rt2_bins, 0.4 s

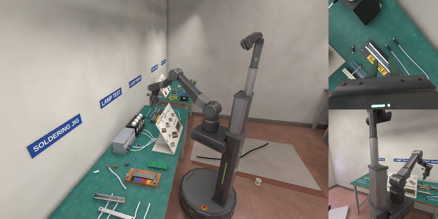R 749 24 918, 4 23 -97, 99 -14 0, 29. Base. Camera -454 1100 1666, 62 -65 -43, -73 -69 -1

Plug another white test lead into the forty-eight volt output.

0 147 146 90 138 129 211 189 128 128 128
